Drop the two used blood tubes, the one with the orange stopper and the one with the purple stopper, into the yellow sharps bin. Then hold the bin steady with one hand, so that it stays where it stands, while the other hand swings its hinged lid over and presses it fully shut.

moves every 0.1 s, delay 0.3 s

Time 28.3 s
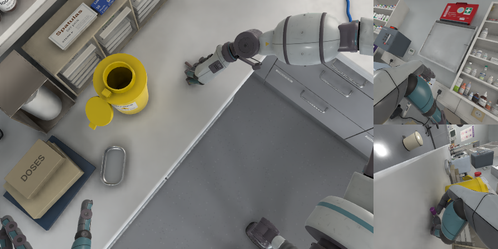C577 R503785367450577541433496426000t524543633i527571635m509554584e643693343 L432667244463532587588541523119t521513652i530370654m506370654e421730130

R487467494491504503500m500501502
R481460493487506505500i500499500
R478456492484507506500t500502500m500500503
R478454491483507507500
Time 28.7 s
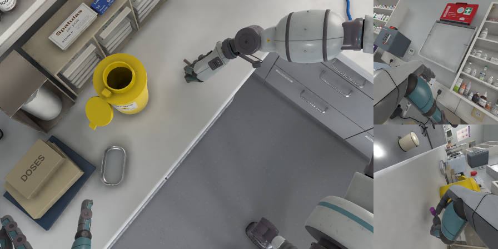C577 R501776366449577538432492427000t524543633i527571635m509554581e644690342 L432667244463532587588541523119t521513652i530370654m506370654e421730130

R478454490484507507500
R478455490484507507500
R477456490483507508500i500497499e497503502
R477459490483507507500e497503502
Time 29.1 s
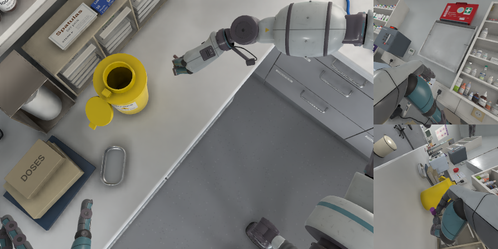C577 R492758362446580526427470439000t524543633i527571635m509555584e643687341 L432667244463532587588541523119t521513652i530370654m506370654e421730130

R478463491483508506500t501502499
R479466491483508506500
R479470490483508505500m500500499
R479475491483508504500t500503499
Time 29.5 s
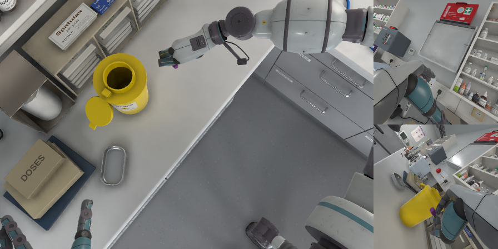C577 R482740357441580512425451456000t524543633i527571635m509555585e641685341 L432667244463532587588541523119t521513652i530370654m506370654e421730130

R479479491483509503500
R480484492483509502500
R481486491483508501500
R482489492482508500500
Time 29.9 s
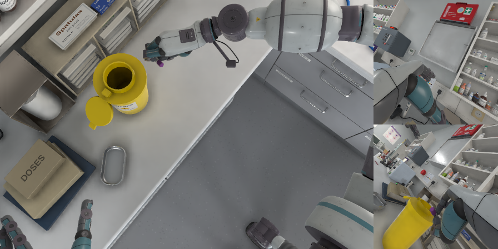C577 R473728352437578499424438480000t524543633i527571635m509555584e636683342 L432667244463532587588541523119t521513652i530370654m506370654e421730130

R481491492483509500500
R481494492483509499500
R482496492483509499500
R483498492483509499500
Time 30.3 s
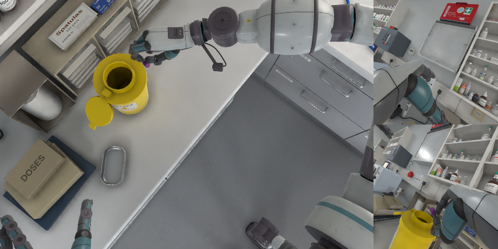C577 R465722348436576487423436505000t524543633i527571635m509555584e631679342 L432667244463532587588541523119t521513652i530370654m506370654e421730130

R483500492483508498500
R483500493483508498500
R483501493484508497500
R484503493484508497500
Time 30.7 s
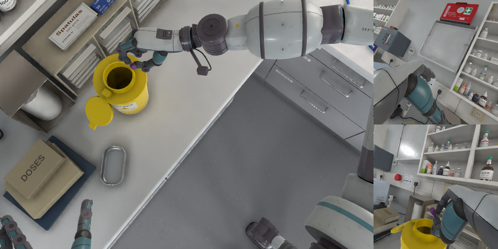C577 R457721344435572476424443531000t524543633i527571635m509555584e624677342 L432667244463532587588541523119t521513652i530370654m506370654e420730130

R486503494486507498500
R490504496489506498500t500502499
R493503497492504499500m500500501
hold
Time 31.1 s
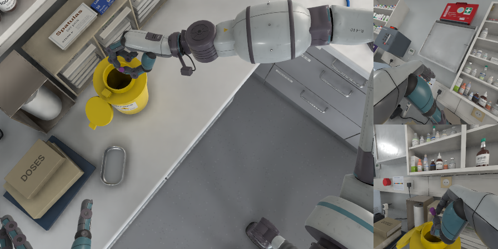C577 R450721341435568466426456551000t524543633i527571635m509555584e617673341 L432667244463532587588541523119t521513652i530370654m506370654e420730130

hold
hold
hold
R500500500t500500502i500501501m500500502
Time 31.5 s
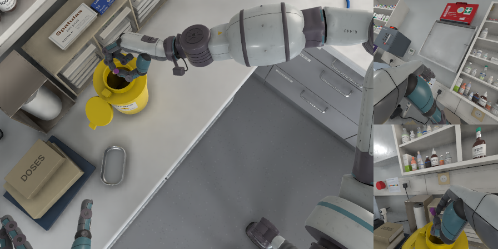C577 R448722340434565462428462559000t524543633i527571635m509555584e613673342 L432667244463532587588541523119t521513652i530370654m506370654e421730130

Rt500489511i498520508m499502512
Rt498453519i496551509m497525543
Rt496428505i501574498m497573552
Rt497431488i505566486m498601530
Rt497457480
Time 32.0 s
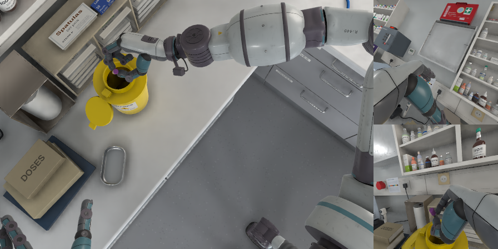C577 R448722340434565463428462558003t524541637i526575638m509555588e614673342 L432667244463532587588541523119t521513652i530370654m506370654e421730130

Rt501481486i503516491
Ri501505498m500511495
Rt502498497
Rt501504504i501499502m500500501 L500501501t500499500i500501500m500501500
